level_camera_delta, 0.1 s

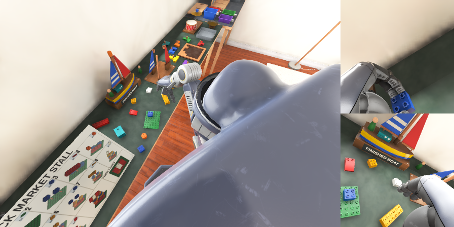R -23 521 418, 0 100 0, -73 0 68, 96, tips 15 -12 123, 21 106 124, 4 106 125, -13 107 122, -28 104 102. L -661 660 -130, 6 99 16, 87 3 -48, 25, tips 15 -27 124, 24 -67 125, 7 -67 125, -10 -40 60, -21 -40 55. Base. Camera 724, 0 87 50, 100 0 0

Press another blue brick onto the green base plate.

R500500500 L499451510500500500485t504462484i497521493m499522490r500499498l500500498 B500500500
